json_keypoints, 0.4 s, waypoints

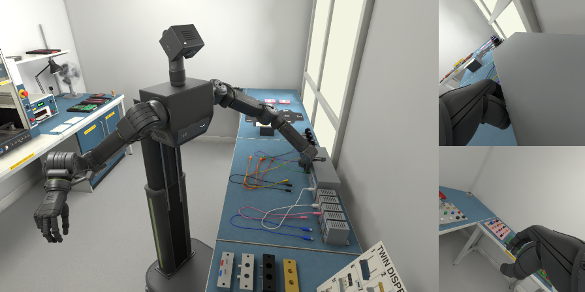R 179 -600 1161, 25 -17 -95, 60 -75 29, 25, tips 12 20 105, 20 58 105, 5 58 105, -8 33 55, -18 32 50. L 450 558 858, 8 5 -100, 51 -86 0, 5, tips 11 -32 103, 19 -49 106, 5 -49 105, -8 -36 47, -18 -35 43. Base. Camera 838 -752 1698, -54 70 -46, 79 61 -1
{"right": {"points": [148.8, -580.4, 1275.7, 165.8, -583.5, 1154.8, 192.6, -617.2, 1167.8], "thumb": [12.5, 20.4, 104.7], "index": [19.6, 58.1, 105.5], "middle": [5.2, 58.0, 105.0], "ring": [-8.5, 33.3, 55.1], "little": [-18.1, 32.5, 50.2]}, "left": {"points": [440.7, 551.5, 977.9, 456.4, 546.8, 858.3, 443.6, 568.4, 858.4], "thumb": [11.4, -31.5, 103.5], "index": [19.0, -48.9, 105.5], "middle": [5.5, -49.4, 105.2], "ring": [-8.2, -36.0, 47.3], "little": [-18.2, -34.8, 43.2]}, "base": [0.0, 0.0, 0.000]}

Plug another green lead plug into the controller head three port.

{"right": {"points": [149.9, -580.4, 1275.7, 166.5, -583.4, 1154.8, 193.3, -617.1, 1167.7], "thumb": [12.6, 20.4, 104.7], "index": [19.5, 58.7, 106.0], "middle": [5.2, 57.9, 105.0], "little": [-17.6, 32.5, 49.5]}, "left": {"points": [450.0, 552.3, 977.5, 465.2, 549.6, 858.0, 455.1, 566.9, 858.0], "thumb": [21.3, -73.9, 71.6], "index": [15.0, -23.5, 91.5], "middle": [3.2, -25.0, 89.8], "ring": [-8.4, -35.4, 47.0], "little": [-17.7, -34.0, 43.8]}, "base": [-0.1, 0.0, 0.001]}
